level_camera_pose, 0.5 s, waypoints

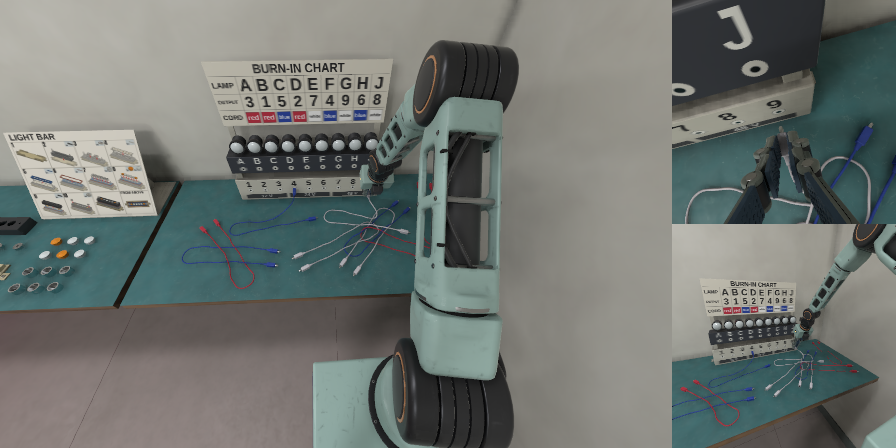R 121 638 690, -2 87 49, 100 0 5, 11. Camera 708, 0 77 64, 100 0 0
R530660422498587549600500505011

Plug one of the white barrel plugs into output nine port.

R530660423498587549600500505005
